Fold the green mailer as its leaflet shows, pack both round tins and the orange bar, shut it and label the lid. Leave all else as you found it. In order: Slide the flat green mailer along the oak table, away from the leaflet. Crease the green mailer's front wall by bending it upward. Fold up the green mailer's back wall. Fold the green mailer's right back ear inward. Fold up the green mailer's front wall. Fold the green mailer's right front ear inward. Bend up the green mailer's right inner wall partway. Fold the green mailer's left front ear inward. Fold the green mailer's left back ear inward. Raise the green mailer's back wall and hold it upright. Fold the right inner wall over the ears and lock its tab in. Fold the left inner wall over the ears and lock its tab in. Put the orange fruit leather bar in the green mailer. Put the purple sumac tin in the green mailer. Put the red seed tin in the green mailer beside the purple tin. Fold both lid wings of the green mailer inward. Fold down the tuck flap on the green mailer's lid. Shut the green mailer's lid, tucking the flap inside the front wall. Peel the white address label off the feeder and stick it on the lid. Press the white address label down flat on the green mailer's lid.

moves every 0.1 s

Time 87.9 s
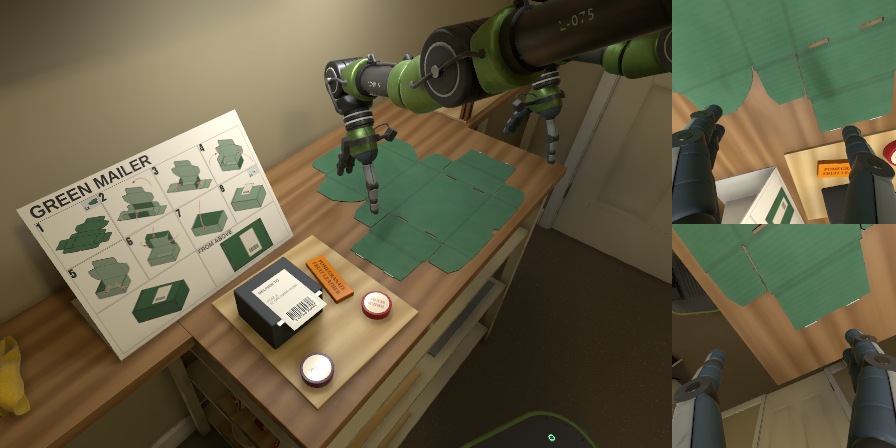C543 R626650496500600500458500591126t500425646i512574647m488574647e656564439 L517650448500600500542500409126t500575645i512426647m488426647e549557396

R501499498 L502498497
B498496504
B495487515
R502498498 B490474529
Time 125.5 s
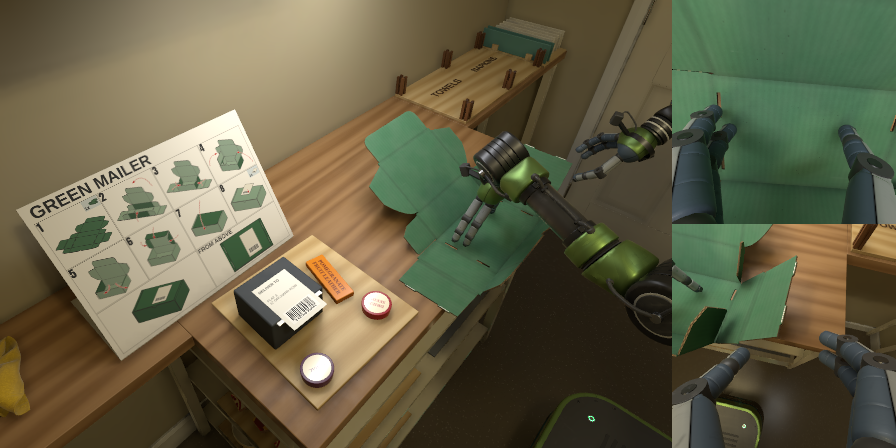C543 R651650473444574538542486590076t500453645i512546647m488546647e726630393 L585668440489599507566502575122t500571647i512426647m488438650e627623351

R459466457484518488500 L497439477501503503500t500503499m500493498
R453470459485517489500 L496439470502506507500t500504499m500487497
R445480464487514490500 L492450459503513514500t500504499m500487496
R439489469490510492500 L488461449504519521500
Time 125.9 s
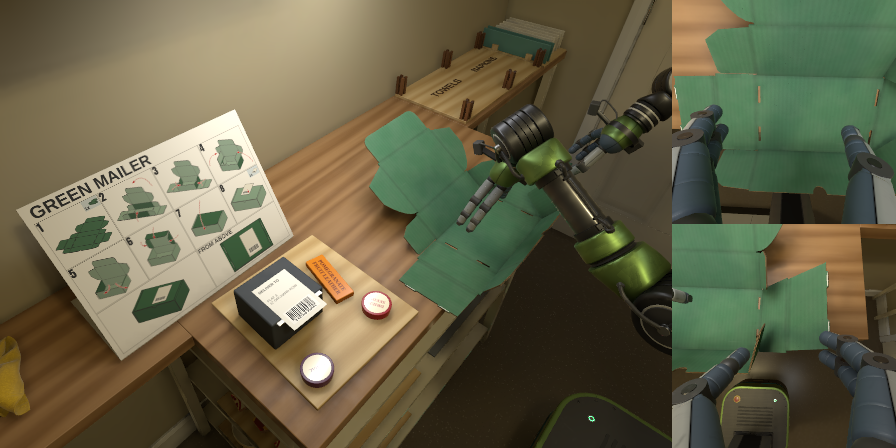C543 R637641460462586534557493582076t500453645i512546647m488546647e722631402 L583649431483598511570504571126t500574646i512426647m488429648e628625347

R435497473492507493500 L486472442505526526500
R434501475493505494500 L486478440505530529500
R433503476494505494500 L488484442504532529500
R435508478494504495500 L490489445502534530500
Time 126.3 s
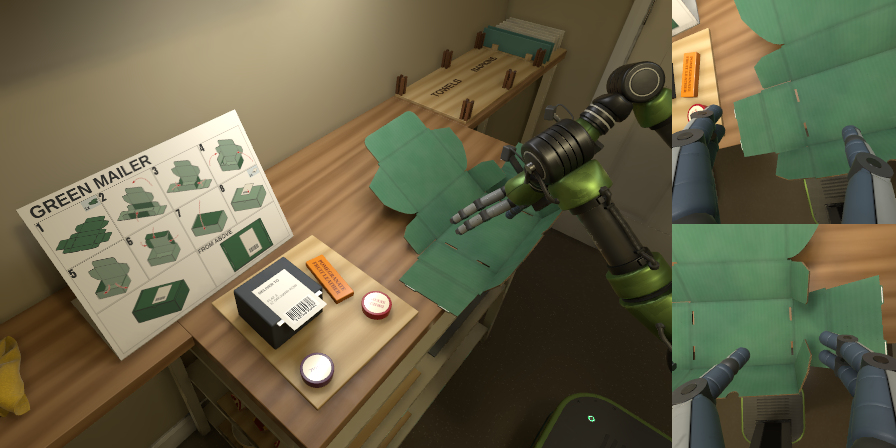C543 R613641452472592528563495577076t500453645i512546647m488546647e708629411 L577640411458586528585527544126t500575646i512426647m488426646e635629334

R444522481495504496500 L493495451501535529500
R456538485496503497500 L496501457500535528500
R473554491498502498500 L500507465499536527500
R487562495 L504513471497537526500
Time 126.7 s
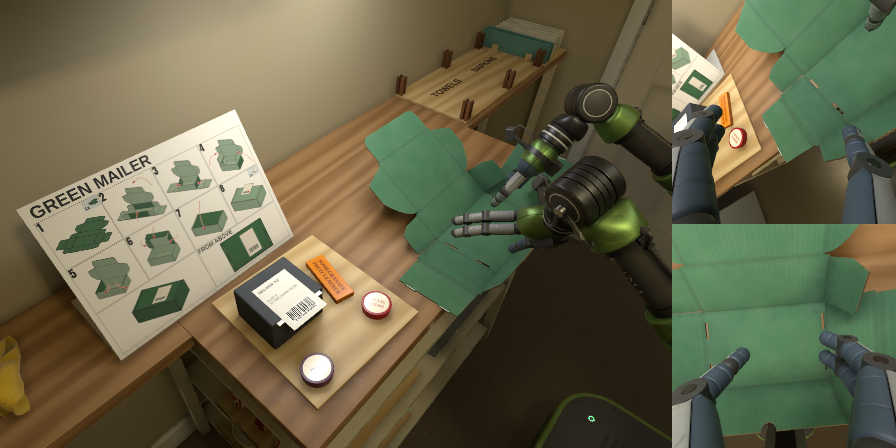C543 R598653447477594526566495575076t500453645i512546647m488546647e698627413 L575641398448571548584554511126t500575646i512426647m488426646e647631321

R497561498 L507518477496538525500
R501553500 L510523482496539524500
R502541501 L512528487495539522500
R502531501 L513530490494538520500
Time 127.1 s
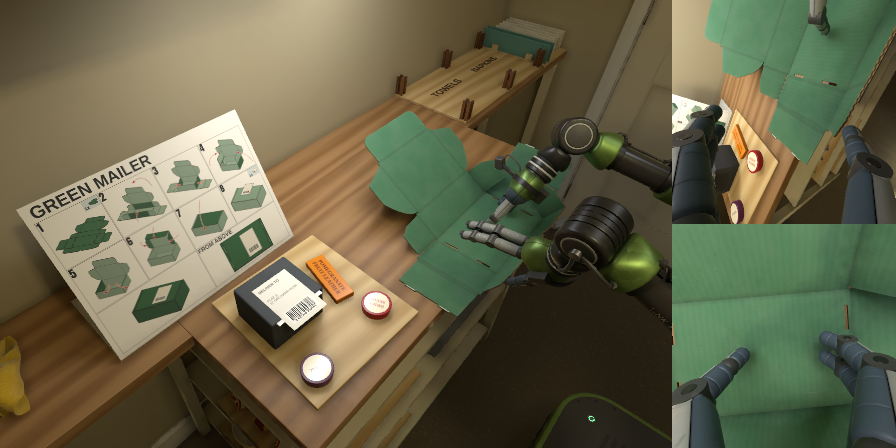C543 R598669447477594525566496575076t500453645i512546647m488546647e700628412 L578648393456561566564573476126t500575646i512426647m488426646e657630314

R501519500 L510522494495528514500
Rm500499500 L506513497497516508500
hold
Rt500498501
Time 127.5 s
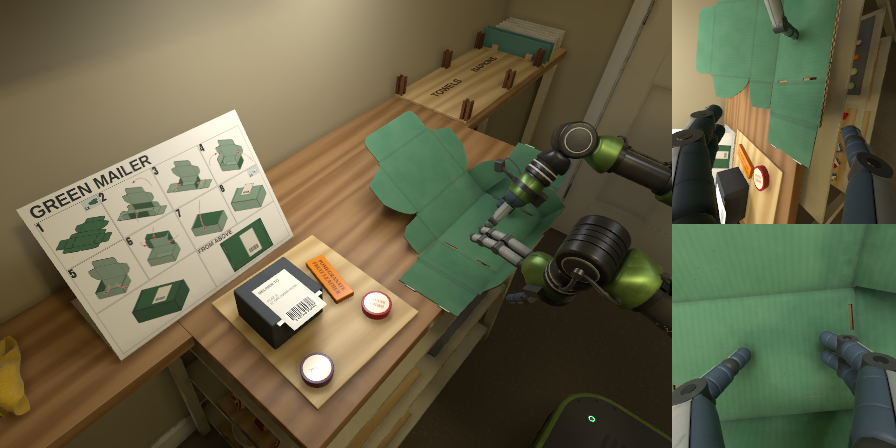C543 R598670447476594526566496575076t500454645i512546647m488548646e700628412 L580652391463559572550578462126t500575646i512426647m488426646e660629312

Rm500497501
Rt500497501 L500500501
Rm500496502 L498500510
Rt500497501 L495502526500502499500
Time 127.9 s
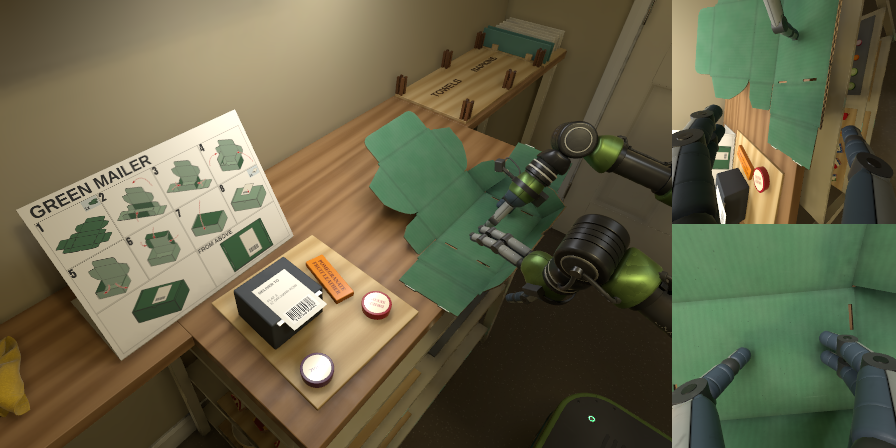C543 R598670447476594526566496575076t500454645i512546647m488548646e701628412 L580652393463559572550578462126t500575646i512426647m488426646e660629312

Rt500496501m500496502 L489499538501505498500
Rm500496502 L482491540502510497500
L482485539503515496500
Rm500496502 L487482538504520497500
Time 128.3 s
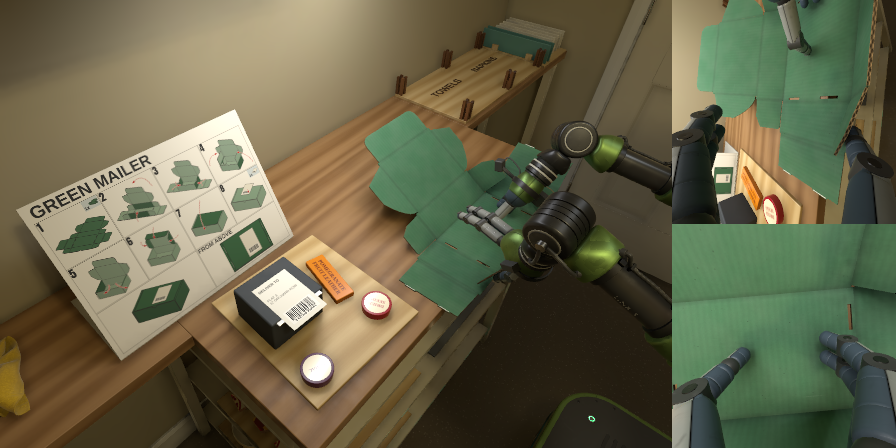C543 R598670447476594526566496575076t500454646i512546647m488547646e700628412 L576650405474558577548577458126t500576645i512426647m488426646e649631319

Rm500496502 L496483536506523499500
Rt500496501m500495502 L504485532509525501500
L511489528511525502500
Rt500495501 L515492523512525503500t500497501
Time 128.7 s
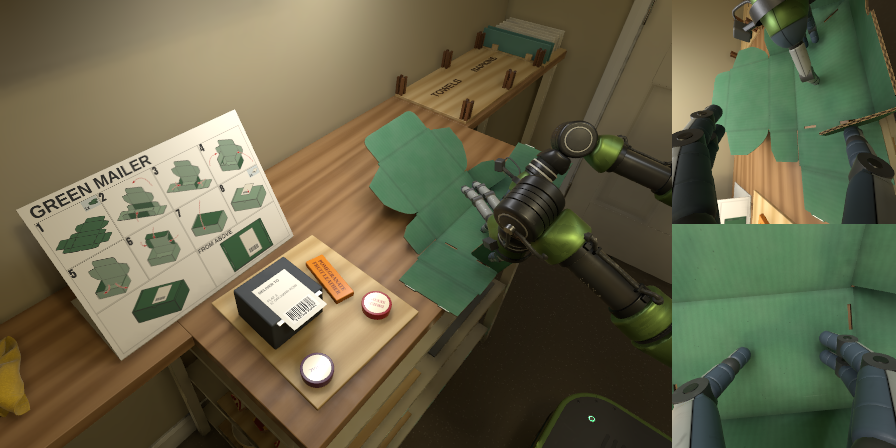C543 R598670447476594526566496575076t500454646i512546647m488547647e700628412 L578645416496551586535582454126t500577645i512426647m488426646e639630326

Rt500495500 L519495519512526503500
Rm500495501 L521497516512526503500t500497501
Rt500495500 L523500513512526503500
Rt500495500m500495501 L524502510512526503500
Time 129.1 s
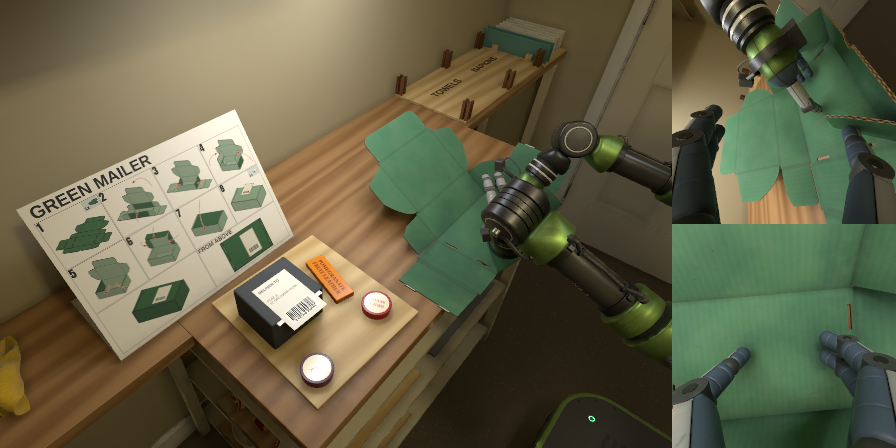C543 R598670447476594526566496575076t500453646i512546647m488547647e700628412 L584644420517541590521588457126t500575646i512426647m488426646e637630328

L524504506511526503500
Rt500494500 L524505503511526504500
Rm500495501 L520504501510522503500
L514504500507516502500
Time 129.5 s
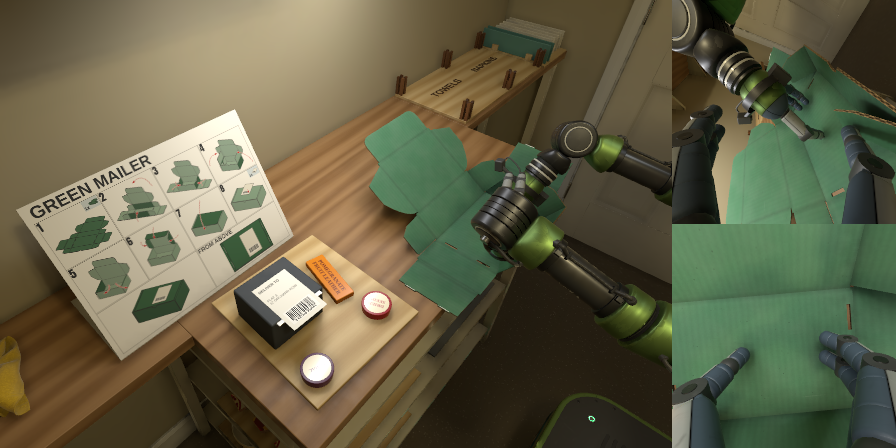C543 R598670447476594526566496575077t500453646i512546647m488546647e700628412 L593645422543530585504594465126t500574646i512426647m488426646e636630329

Rm500495501 L504502500503505500500
L492499500497492499500
L483497500493482497500t500501500
Rm500495501 L477496500490477496500
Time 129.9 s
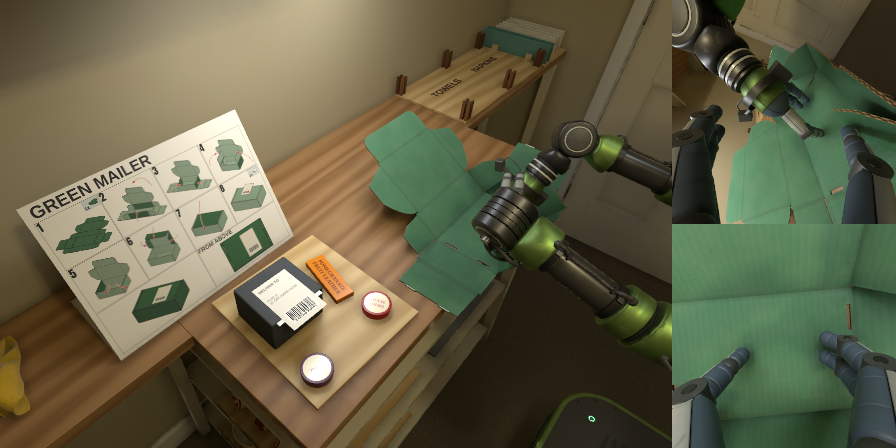C543 R598670447476594526566496575077t500453646i512546647m488546647e700628412 L591644422536532588508593463126t500574646i512426647m488426646e636630329

L476497497489475496500
L476498493489474496500t500501499
L476500489488473496500
L476501487488473496500
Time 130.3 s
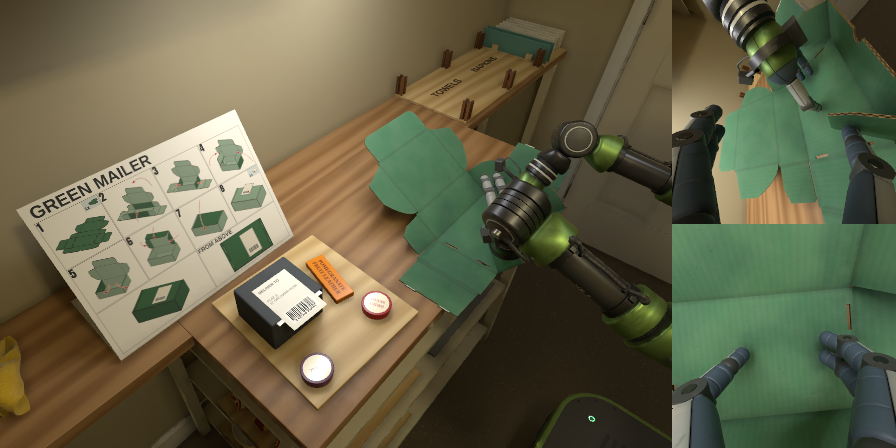C543 R598670447476594526566496575077t500453646i512546647m488546646e700628412 L583644419512542590524587456126t500575645i512426647m488426646e638630328

L476502482489477498500
L474502476490483500500
L471502472493495506500
Rt500495500 L471501472497511512500
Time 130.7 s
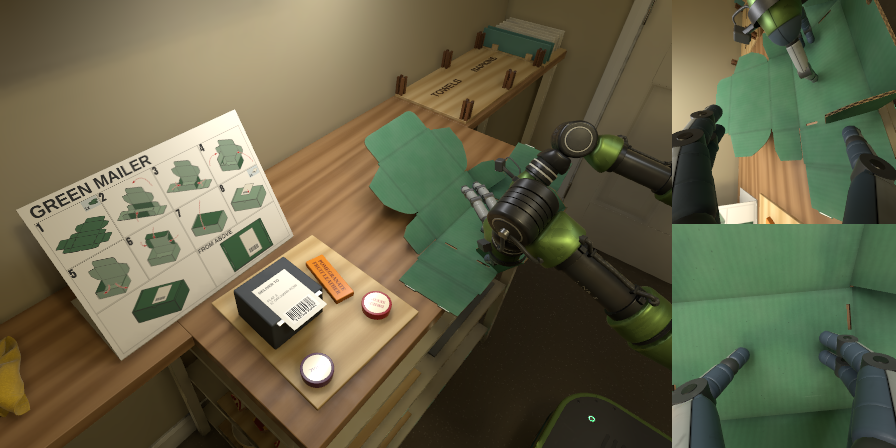C543 R598670447476594526566496575077t500453646i512546647m488546646e700628412 L574645412497551586529583452126t500575645i512426647m488426646e638630327

L469501480501525517500
L467502493504533518500
L464504506507537518500
L462505515509538517500
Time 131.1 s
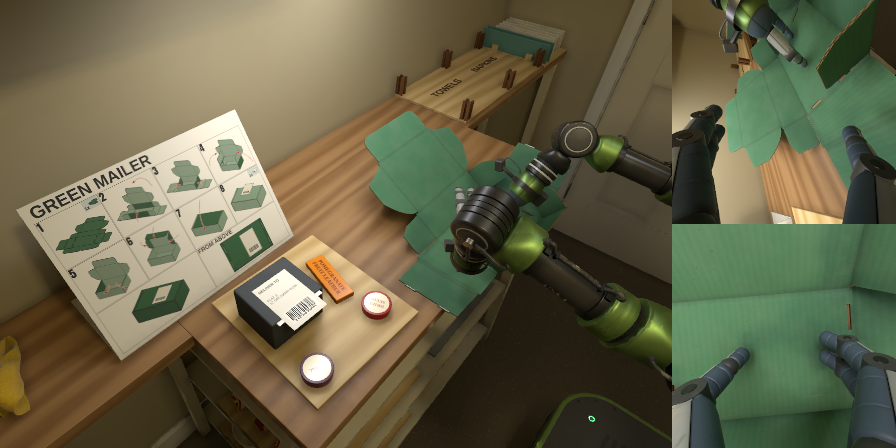C543 R598670447476594526566496575077t500453645i512546647m488546646e700628412 L564645410518548586495588452126t500575645i512426647m488426646e629628330

L462507521510538516500
L462510524510536515500
L463515530510532513500
L464523538509526511500
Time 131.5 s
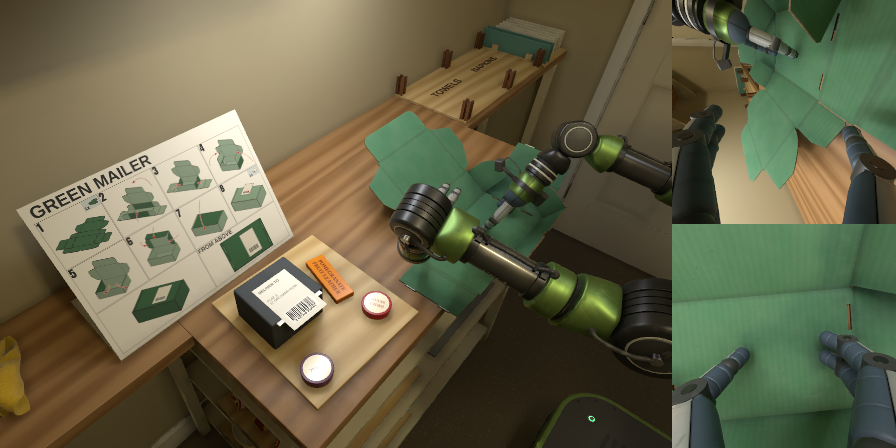C543 R598670447476594526566496575077t500453645i512546647m488547646e701628412 L553649418544543579466589471126t500575645i512426647m488426646e612622339

L476524543508519508500
L497518544505511505500
L514504535
Rt500494500 L523487519501502501500
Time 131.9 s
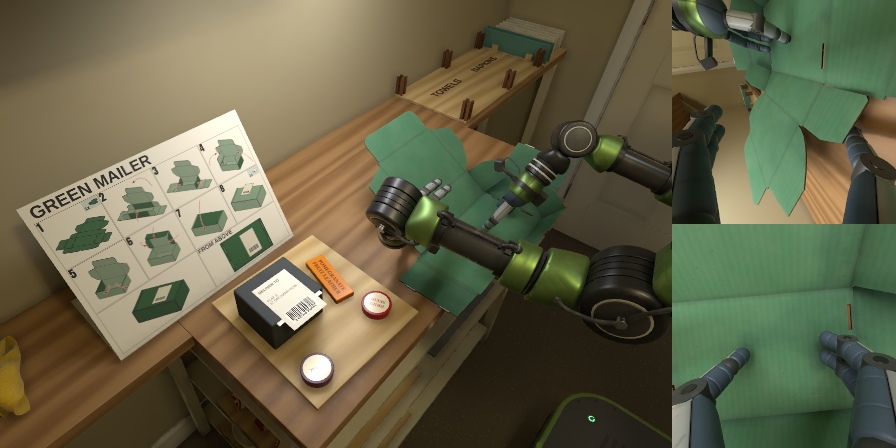C543 R598670447476594526566496575077t500453645i512546647m488547646e701628412 L551653430552541575458589481126t500576645i512426647m488426646e603615347

L525474508501501499500
L527468504500500498500t500498501
Rm500494502 L529470510498496498500
L530476520494491498500
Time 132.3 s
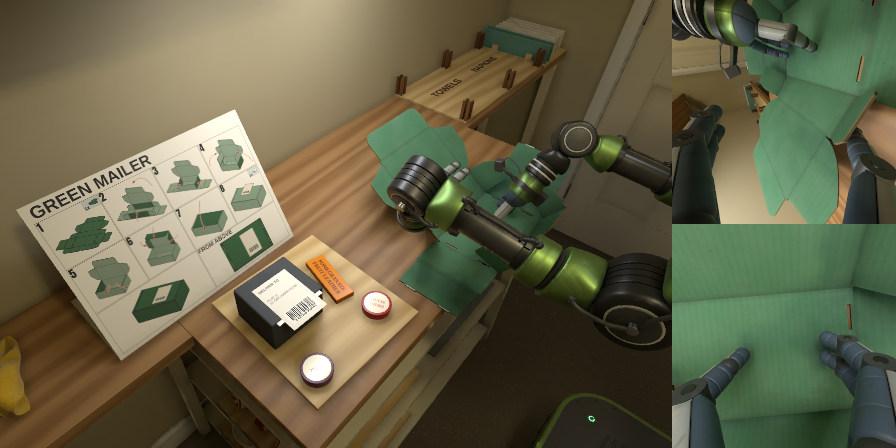C543 R598670447477594526566496575077t500453645i512546647m488547646e700628412 L560644433552541575459589480126t500577645i512426647m488426646e608618347

L528485529491486499500t500498502
L525494536489484498500t500497502
L519503540488484497500
L513511541488485496500
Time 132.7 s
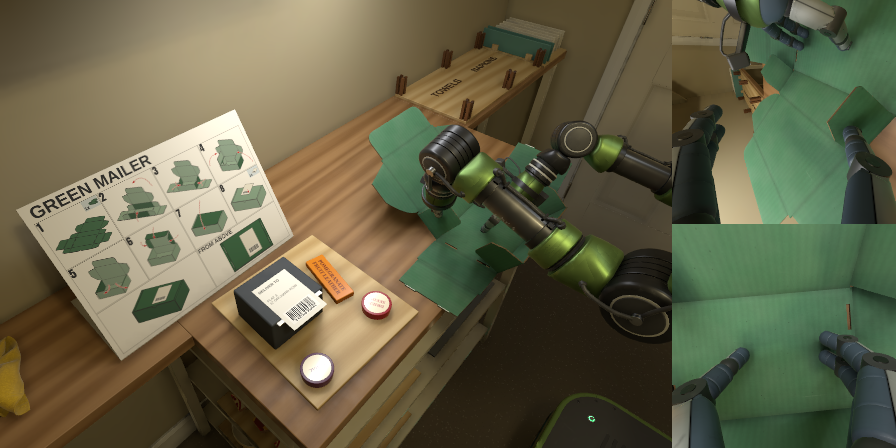C543 R598670447477594526566495575077t500453645i512546647m488546647e700628412 L567642442541548577465587464126t500576645i512426647m488426646e613619350

L508513534490488496500t500497501
L504510521t500497501
L499502500500500500500
L494492478507508503500
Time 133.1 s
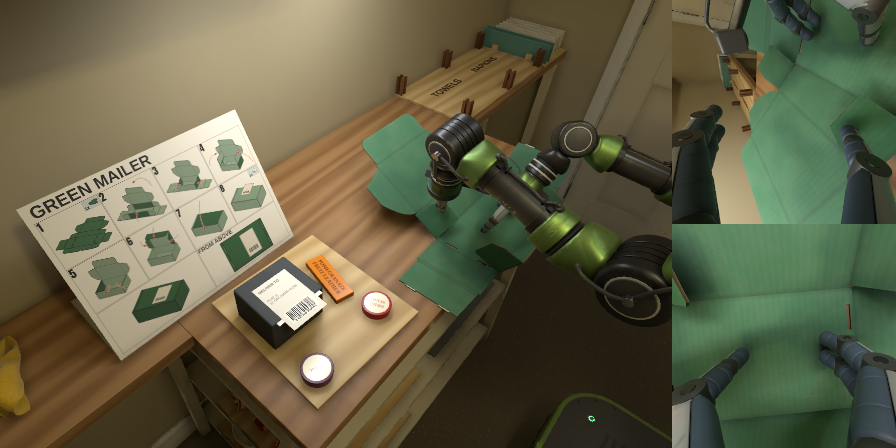C543 R598670447477594526566495575077t500452645i512546647m488546647e700628412 L569644450535553577470584455126t500573646i512426647m488426646e613617355

L489488462512513504500
Rm500495501 L484489456513516503500t500501500
Rt500495501 L481496456511516504500
L479504457507516506500t500502499
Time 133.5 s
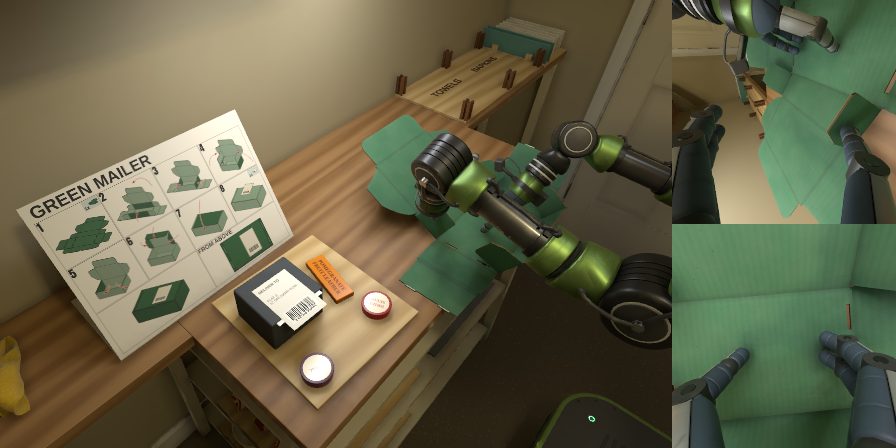C543 R598670447477594526566496575077t500453645i512546647m488546647e700628412 L564641436546545576461588472126t500574646i512426647m488426646e612619348

L480512459503517510500
L484518460500518514500
L489518468498516514500
L494513480
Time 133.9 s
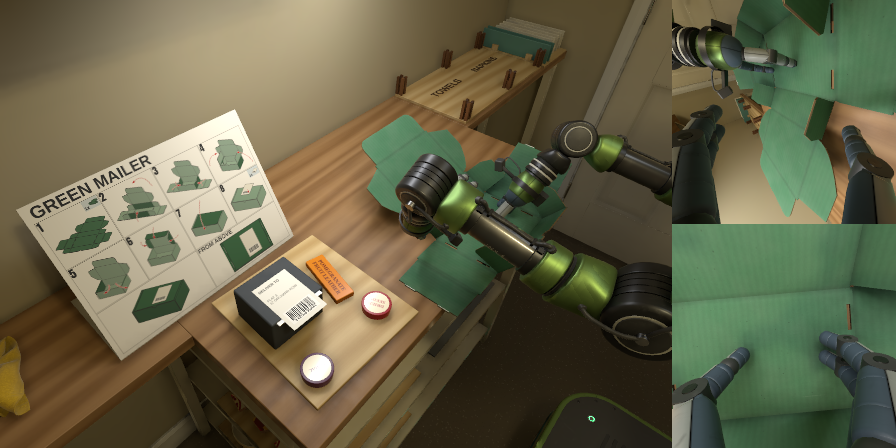C543 R598670447476594526566496575077t500453646i512546647m488546647e701628412 L560646425552550569446582481126t500575646i512426647m488426646e611620344

hold
L499503497
Rt500494500
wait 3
L499501501
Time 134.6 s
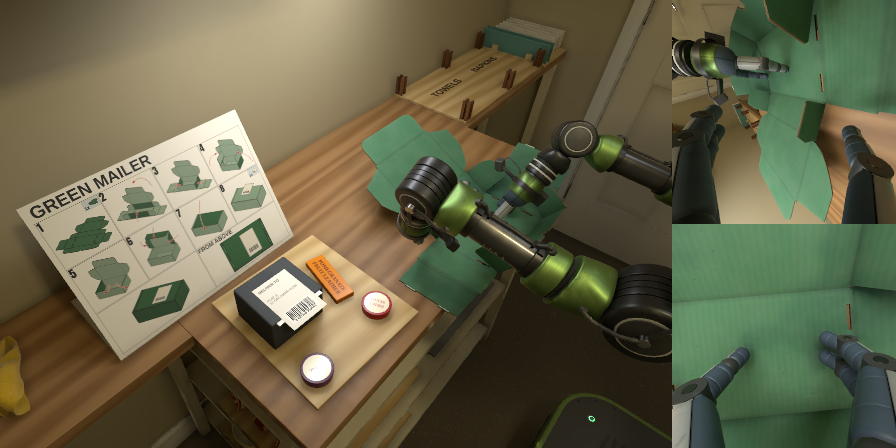C543 R598670447476594526566496575077t500453646i512546647m488546647e701628412 L559647422553553566442580482126t500575646i512426647m488426646e611620344

L498501502
hold
hold
hold
L499500499500497499500t500499500i500501500m500501500
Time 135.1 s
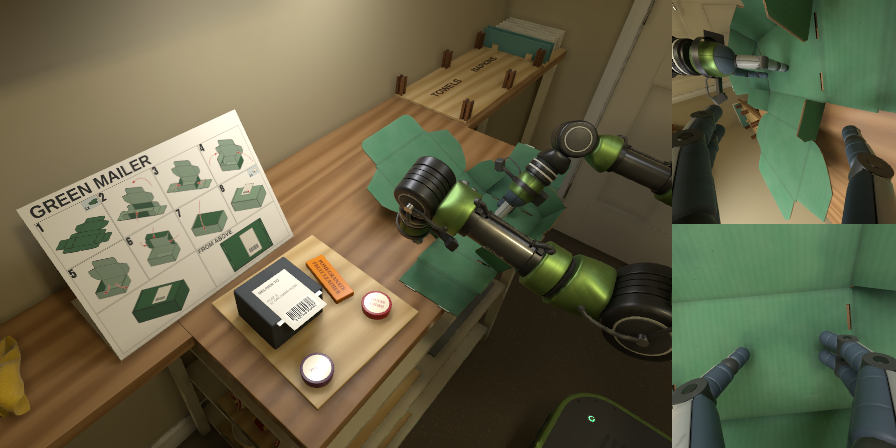C543 R598670447476594526566496575077t500453646i512546647m488546647e701628412 L559647423553553566442580482126t500575646i512426647m488426646e610620344

Rm500495501 L498498495501482490500t500491500i500509500m500510500
L497495489502465479500t500488500i500512500m500512500
L497494485502452471500t500489500i500511500m500512500
L496492484501446467500i500502500m500499500
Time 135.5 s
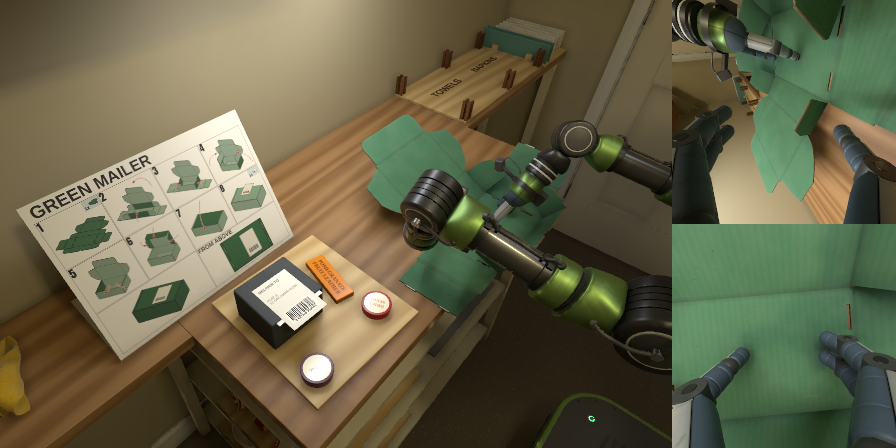C543 R598670447476594526566496575077t500452646i512546647m488546646e701628412 L558646421543546577458586472112t500565646i512436647m488437647e615623339

L496492485500444465500t500494501i500505501m500505501
L496493487499444463500t500498500i500503500m500503500
L496494488498444462500t500497499m500504499
Rt500495499 L496495489497444461500t500500499i500499499m500499499
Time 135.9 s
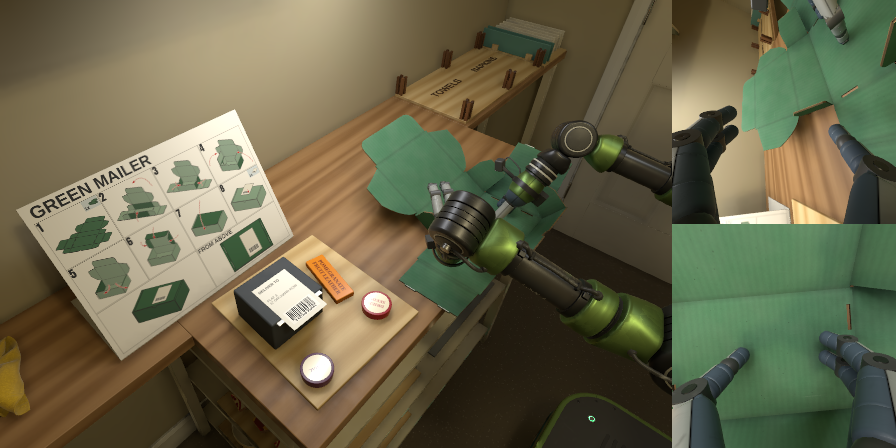C543 R598670447476594526566496575077t500453646i512546647m488546646e700628412 L556643417500537593523590464101t500559646i512441647m488442647e625627332

L496496490496445461500t500490501i500507501m500507501
L496497492496446460500t500499500i500502500m500501500
Rt500495500 L496499494495447459500t500494501i500504501m500506501
L495500496494447458500t500504499i500498499m500498499
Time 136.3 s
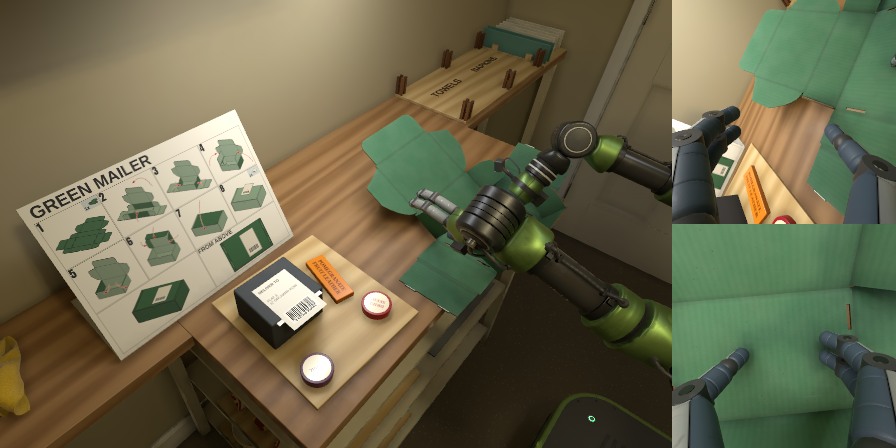C543 R598670447477594526566495575077t500452645i512546647m488546646e700628412 L553642414465550579573567491094t500555646i512444647m488444647e631629330

Rt500495501 L494503497493448457500
L494504498492448457500
L493506499492449456500m500499500
L493508500491450455500t500501500
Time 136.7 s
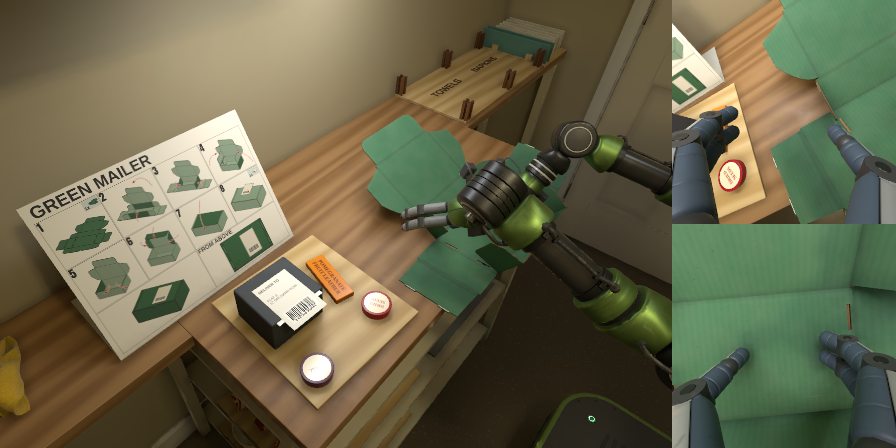C543 R598670447476594526566496575077t500453645i512546647m488546646e700628412 L551643412456572554590533530098t500558645i512443647m488443646e627627334

L492510501491451454500
Rt500495501m500495502 L492512502491451454500
L492514503490452453500
L491516504490453452500
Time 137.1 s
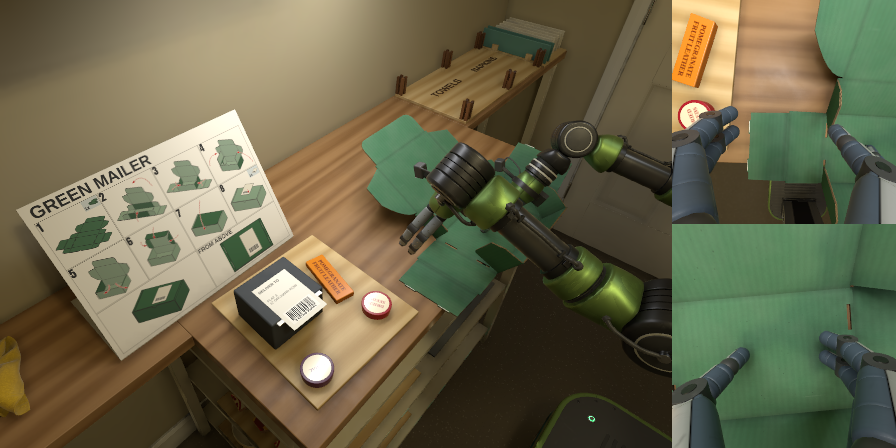C543 R598670447476594526566496575077t500453646i512546647m488546647e700628412 L549647412482596522562494578099t500559646i512442647m488443647e616623341

L490518505490454452500
L490520505490454451500
L490522505490455451500
L490524505490456450500
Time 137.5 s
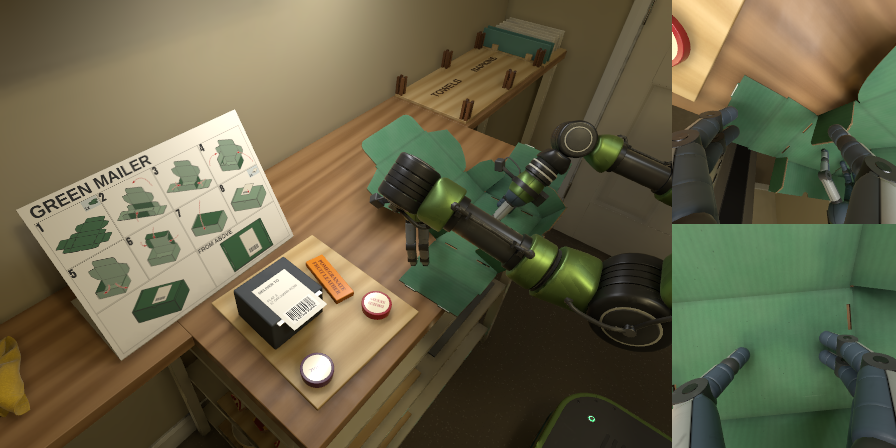C543 R598670447476594526566496575077t500453646i512546647m488546647e700628412 L547654413527595512509485598099t500559646i512442647m488443647e604616346

Rm500495501 L491525506490457450500
Rt500494500 L491527506490457450500
L494527507490459451500
L498527509492462455500
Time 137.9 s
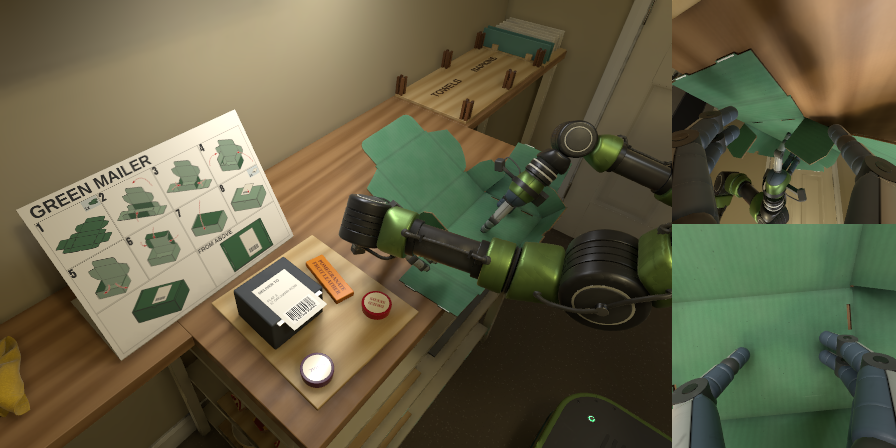C543 R598670447476594526566496575077t500453646i512546647m488546647e701628412 L545661416566570525459506591099t500559646i512442647m488443647e591607348

L508522518495471467500
L519517527499481482500
L527511533502491495500
L531507533503496502500
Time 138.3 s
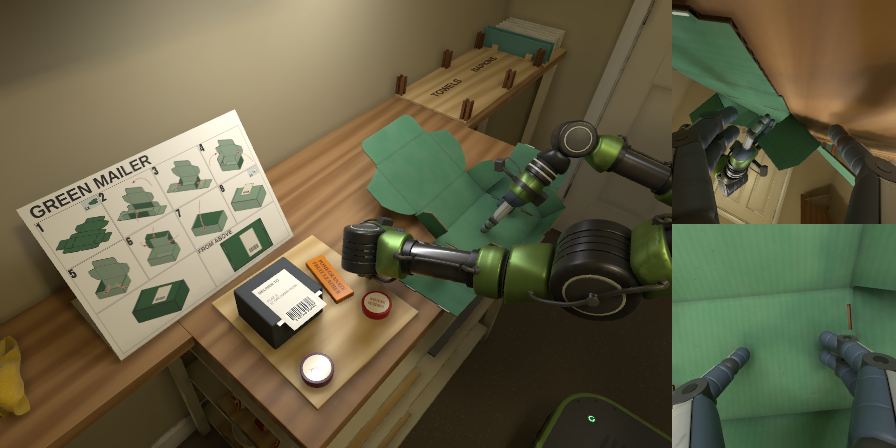C543 R598670447476594526566496575077t500453646i512546647m488547647e701628412 L550667423575551542441523578099t500559646i512442647m488443647e591606349

L530503530504499506500
Rt500494500 L528501523506501508500
L524497509509504510500
L521495495511508511500
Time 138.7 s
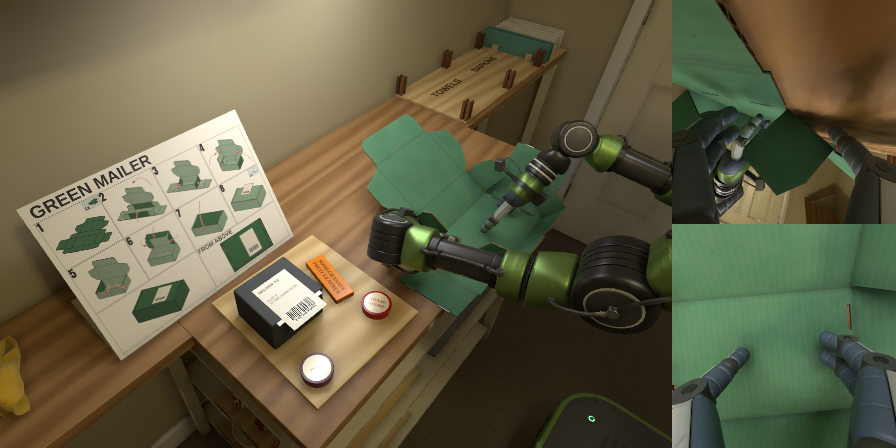C543 R598670447476594526566496575077t500453646i512546647m488546646e700628412 L559667431571554545440514579099t500558646i512442647m488443647e601613349

L517494485510514512500
L513495482508519512500
L510498485505522511500
L508501490505520510500
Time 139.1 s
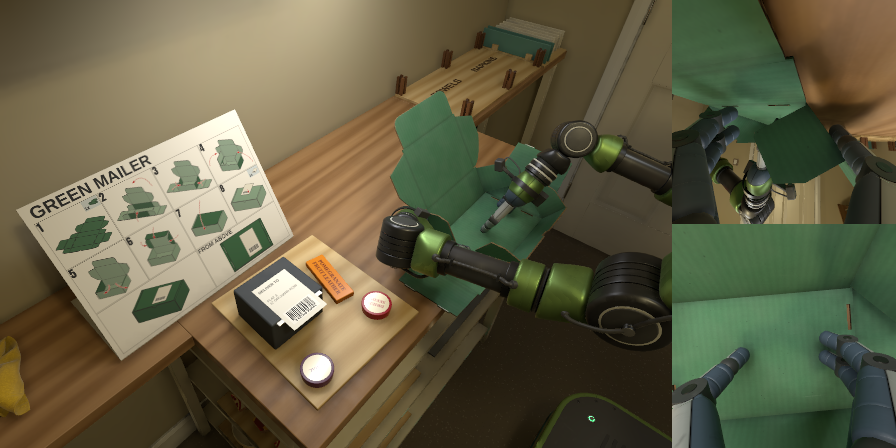C543 R598670447476594526566496575077t500453646i512546647m488546646e700628412 L563666426571560538454498589100t500560645i512442647m488443647e605616346

L505506493510512509500
L502509494515504508500
L501509495514500506500t500498500
L500506496t500497501
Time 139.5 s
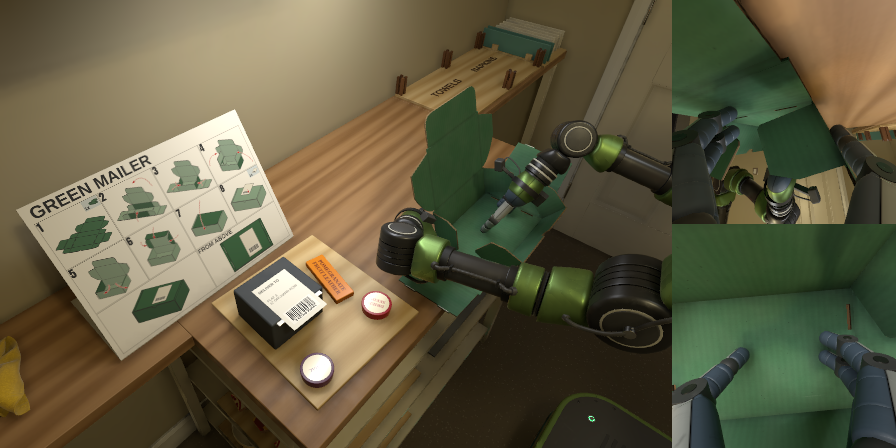C543 R598670447476594526566496575077t500452646i512546647m488546646e700628412 L564666424569561539463484592101t500561645i512442646m488443647e605617345

Lt500496501i500501501
hold
hold
Lt500496500
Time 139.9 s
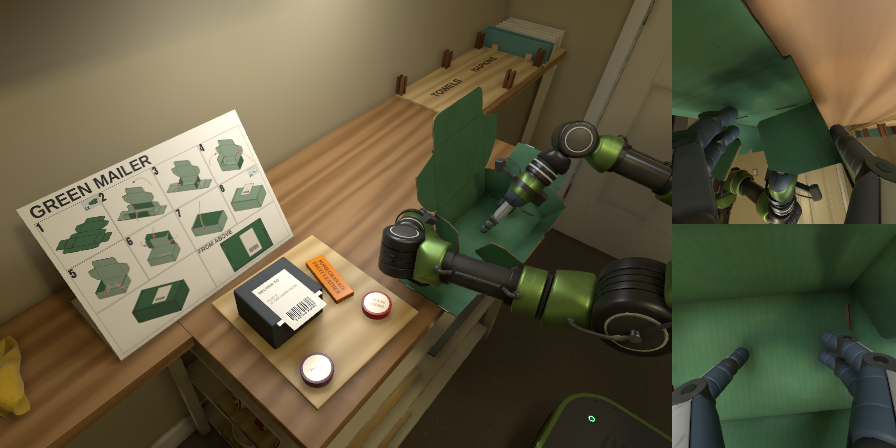C543 R598670447476594526566496575077t500452646i512546647m488546646e700628412 L565666424569561540463482591100t500560645i512443646m488443647e606617344

Rt500495500
Rm500496501 Lt500496500
R501501499t500489499i500506499m500503501
R501480499t500488499m500504501 Lt500496501
R501457499t500488499i500505500m500506501 Lt500496501i500500502
R501436501t500499500m500505500 Lt500496501
